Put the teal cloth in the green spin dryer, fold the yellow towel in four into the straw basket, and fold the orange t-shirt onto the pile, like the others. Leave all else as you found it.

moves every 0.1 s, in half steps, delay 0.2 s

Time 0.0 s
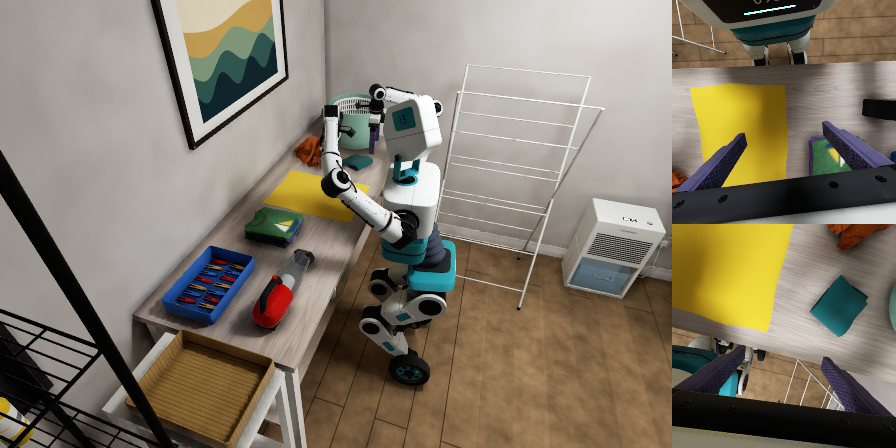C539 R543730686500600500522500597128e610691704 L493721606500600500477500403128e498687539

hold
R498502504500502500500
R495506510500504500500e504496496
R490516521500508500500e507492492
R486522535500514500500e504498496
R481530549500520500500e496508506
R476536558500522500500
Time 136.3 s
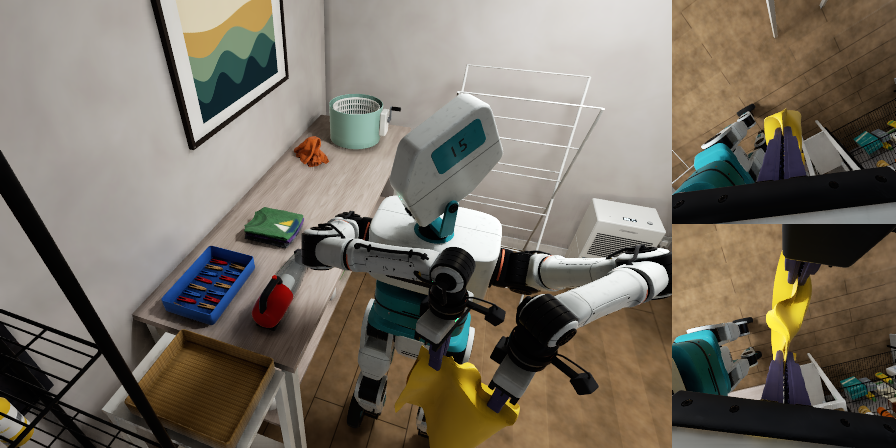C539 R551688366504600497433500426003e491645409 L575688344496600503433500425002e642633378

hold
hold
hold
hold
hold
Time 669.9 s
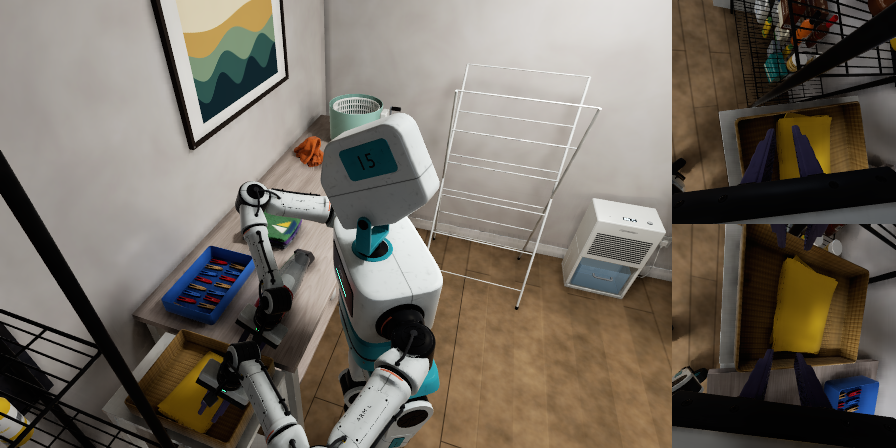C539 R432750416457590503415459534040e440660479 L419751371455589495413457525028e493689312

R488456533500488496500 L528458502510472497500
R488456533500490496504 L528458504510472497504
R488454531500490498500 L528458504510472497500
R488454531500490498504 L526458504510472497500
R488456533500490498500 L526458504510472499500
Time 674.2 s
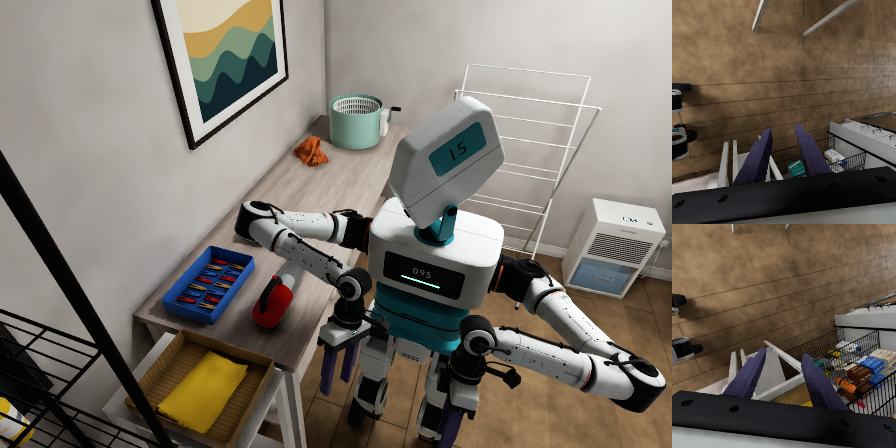C539 R500722371485593466435465433059e450651438 L558724342485593466480463409040e642677353

B496500501
B490500500
B482500500
B475500500
B468500500
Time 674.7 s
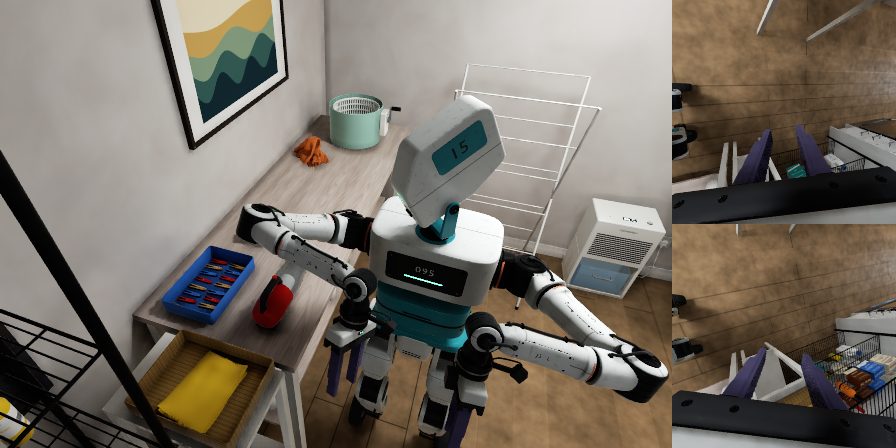C539 R503722373485593466435465432059e452651441 L561724345486593466482464409040e644677358

B462500500
B456500501
B451500501
B446500500
B442500500
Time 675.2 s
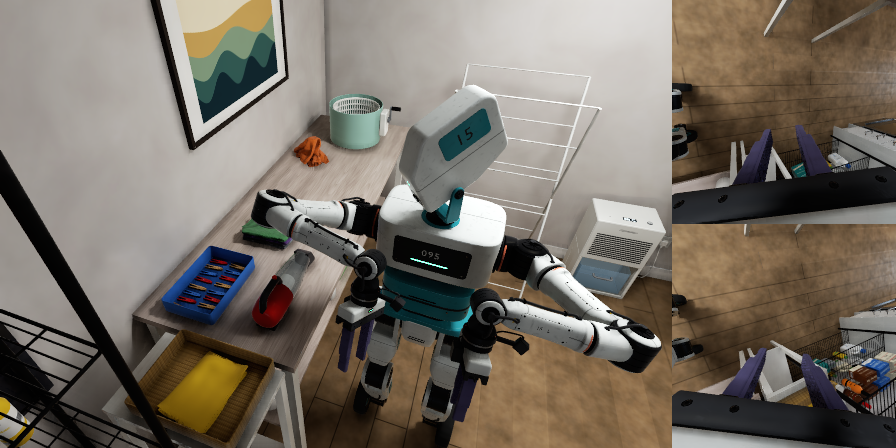C539 R510722392485593466435465432059e460651460 L569724364486593466482464409040e652677378

B438500500
B435500500
B432500500
B430500500
B428500500
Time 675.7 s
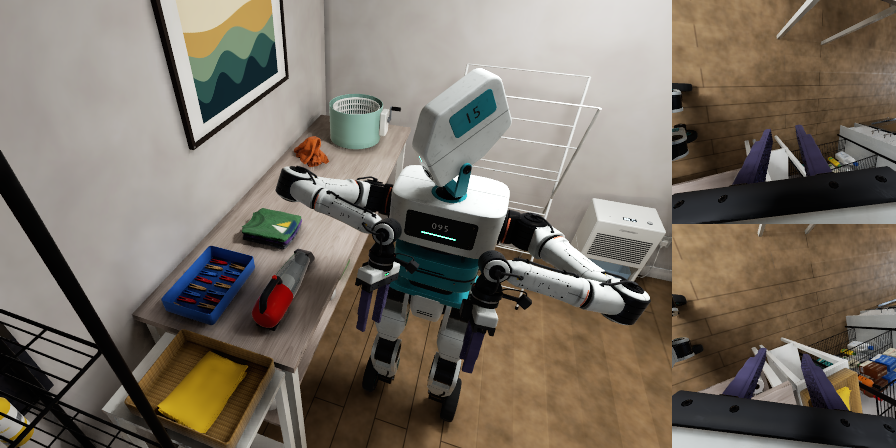C539 R523722423485593466435465432059e473651492 L582724395486593466482463409040e666677410

B428500500
B428500501
B429500501
B430500500
B433500500
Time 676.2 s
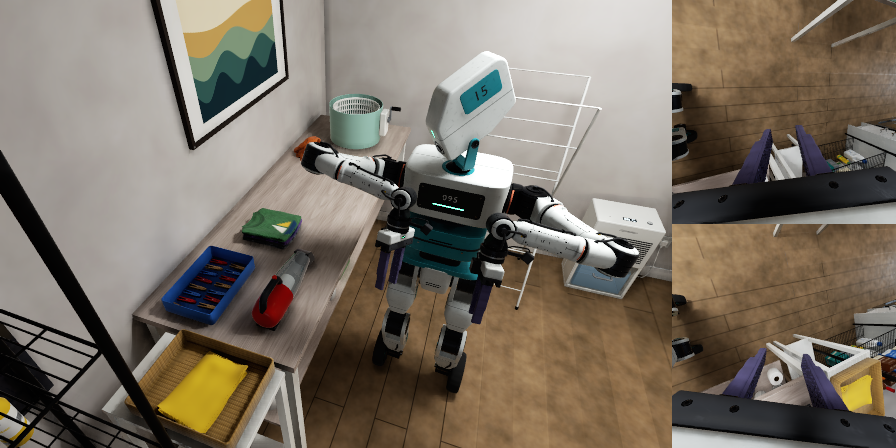C539 R540722463485593466435465432059e488651528 L599724435486593466482463409040e681677446

B436500500
B439500500
B443500500
B448500500
B453500500
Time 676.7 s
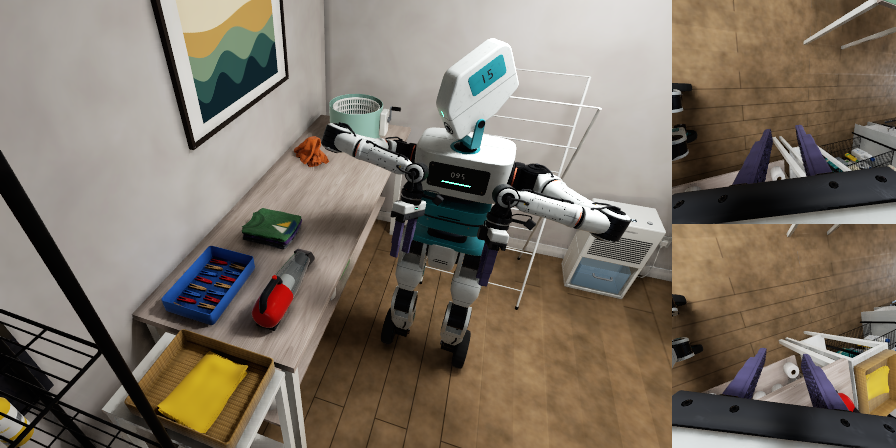C539 R552722492485593465435465432059e501651560 L611724464486593465482463409040e694677478

B458500500
B464500500
B471500500
B478500500
B485500500
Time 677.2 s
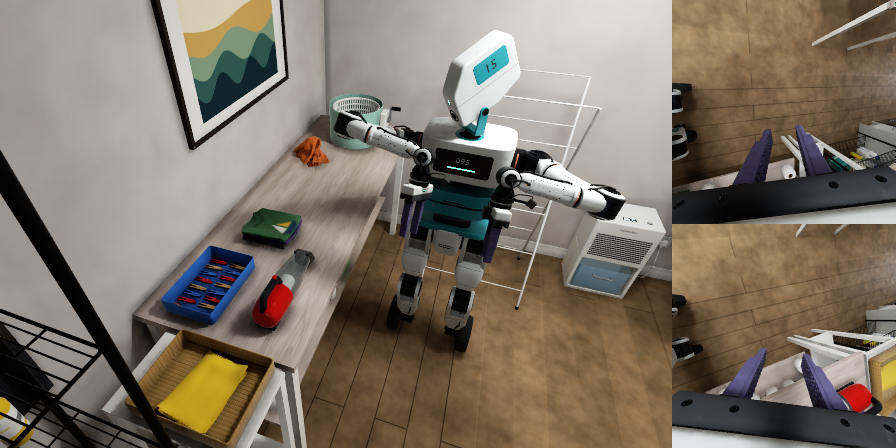C539 R561721514485593465435464432059e510651581 L620724486486593465482463409040e702677498

B491500500
B497500499
B500500493
B501500485
B500500475
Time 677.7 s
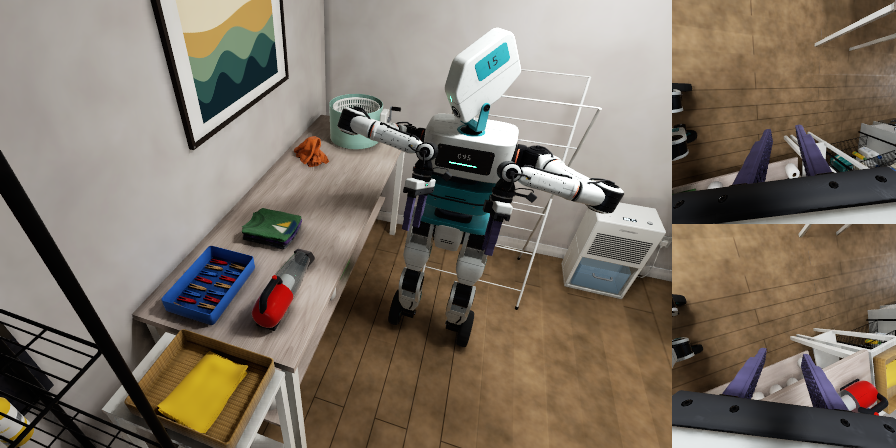C539 R562722519485593466435465433059e511651585 L621724491485593466482463409040e703677502

L498500502 B500500467
B499500459
R498500500 L498500500 B499500452
B500500444
B500500438
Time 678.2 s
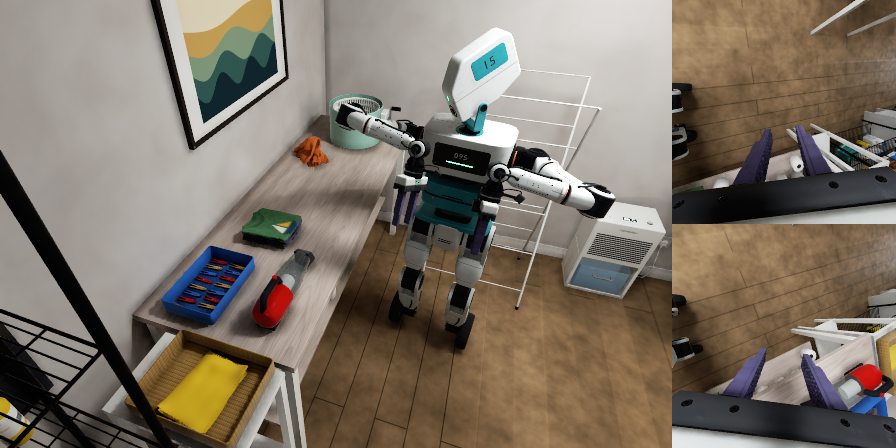C539 R552722528481593468428465441059e509651602 L607724493482593468471463411040e688677493

L498500500 B500500433
R500500502 B500500429
B500500424
B500500421
B500500419
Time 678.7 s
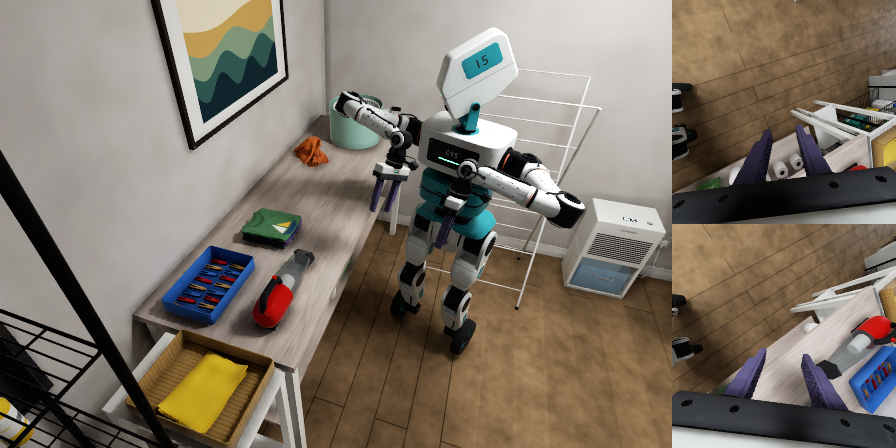C539 R534722550474593473415465460059e511651634 L578724502474593473450464421040e655677482

B500500419
B500500419
B500500419
B500500421
B500500424
